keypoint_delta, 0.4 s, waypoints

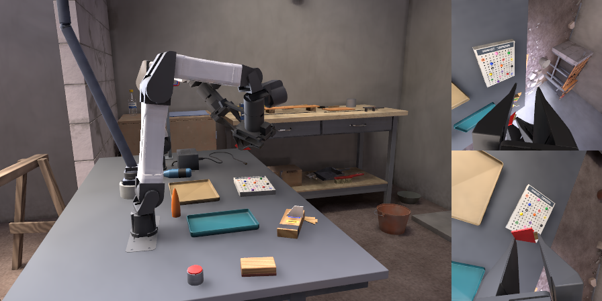R 50 225 1062, 4 87 49, 64 -40 66, 35. L 43 201 1246, 62 74 -27, 76 -65 -1, 32. Camera 404, -1 23 97, 100 3 0

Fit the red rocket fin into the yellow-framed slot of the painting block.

R499500500505499503499502497 L492501454497487476518487498
